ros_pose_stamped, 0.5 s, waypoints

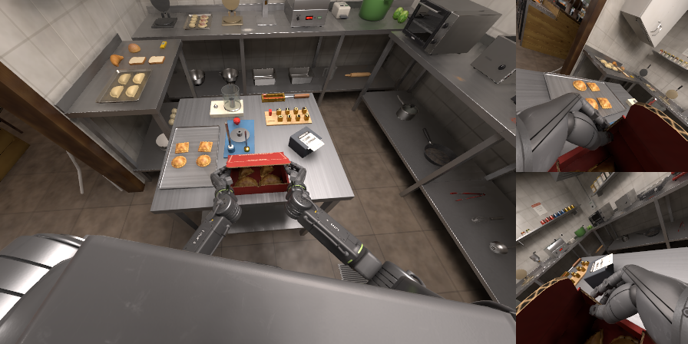R 524 -45 142, 72 62 -32, 60 -78 -17, 7, tips 14 27 105, 24 46 107, 3 48 107, -11 47 103, -24 43 91. L 470 193 141, 93 -21 -31, -16 -97 16, 2, tips 13 -29 105, 18 -43 106, 3 -45 105, -10 -44 102, -24 -40 92. Base. Head 9 58. Camera 119 11 711, 53 9 -85, 16 -99 0
right_pose: {position: {x: 0.5242, y: -0.0448, z: 0.1419}, orientation: {x: -0.784, y: -0.213, z: -0.526, w: 0.253}}
right_gripper: {position: 0.0071}
right_thumb: {thumb_x: 0.0137, thumb_y: 0.0270, thumb_z: 0.1051}
right_index: {index_x: 0.0242, index_y: 0.0458, index_z: 0.1066}
right_middle: {middle_x: 0.0030, middle_y: 0.0476, middle_z: 0.1068}
right_ring: {ring_x: -0.0109, ring_y: 0.0468, ring_z: 0.1025}
right_little: {little_x: -0.0240, little_y: 0.0430, little_z: 0.0913}
left_pose: {position: {x: 0.4704, y: 0.1932, z: 0.1411}, orientation: {x: 0.810, y: -0.018, z: 0.574, w: 0.114}}
left_gripper: {position: 0.0020}
left_thumb: {thumb_x: 0.0134, thumb_y: -0.0293, thumb_z: 0.1050}
left_index: {index_x: 0.0176, index_y: -0.0430, index_z: 0.1056}
left_middle: {middle_x: 0.0034, middle_y: -0.0449, middle_z: 0.1051}
left_ring: {ring_x: -0.0102, ring_y: -0.0438, ring_z: 0.1019}
left_little: {little_x: -0.0236, little_y: -0.0403, little_z: 0.0918}
base: {forward: 0.0000, left: 0.0000, turn_left: 0.000}
head: {pan: 0.162, tilt: 1.007}

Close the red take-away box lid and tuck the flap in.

right_pose: {position: {x: 0.4956, y: -0.0843, z: 0.1640}, orientation: {x: -0.786, y: -0.206, z: -0.524, w: 0.253}}
right_gripper: {position: 0.0537}
right_thumb: {thumb_x: 0.0128, thumb_y: 0.0045, thumb_z: 0.1046}
right_index: {index_x: 0.0192, index_y: 0.0711, index_z: 0.1055}
right_middle: {middle_x: 0.0029, middle_y: 0.0711, middle_z: 0.1048}
right_ring: {ring_x: -0.0104, ring_y: 0.0685, ring_z: 0.1021}
right_little: {little_x: -0.0239, little_y: 0.0714, little_z: 0.0923}
left_pose: {position: {x: 0.4704, y: 0.1918, z: 0.1399}, orientation: {x: 0.812, y: -0.021, z: 0.571, w: 0.121}}
left_gripper: {position: 0.0000}
left_thumb: {thumb_x: 0.0144, thumb_y: -0.0383, thumb_z: 0.1029}
left_index: {index_x: 0.0170, index_y: -0.0386, index_z: 0.1042}
left_middle: {middle_x: 0.0036, middle_y: -0.0415, middle_z: 0.1035}
left_ring: {ring_x: -0.0102, ring_y: -0.0424, ring_z: 0.1010}
left_little: {little_x: -0.0240, little_y: -0.0406, little_z: 0.0919}
base: {forward: 0.0003, left: 0.0000, turn_left: -0.001}
